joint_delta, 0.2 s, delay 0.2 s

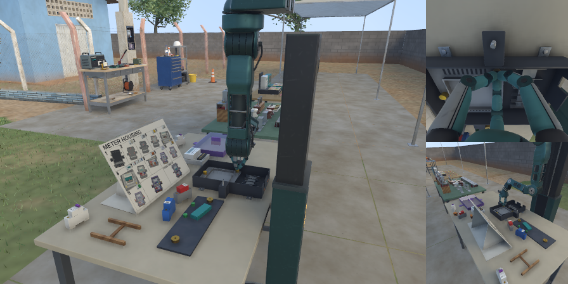R joints 85 -8 106 33 -76 123, 165 -287 55, 0 0 -100, -87 49 0, 0, tips 0 -8 152, 7 4 153, -7 4 152. Torso joints 841. Base. Camera -185 959 646, 34 -88 -34, -93 -36 0

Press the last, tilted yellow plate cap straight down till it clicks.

R499501486502511493500t500503498i496497498m504497498 B500500500
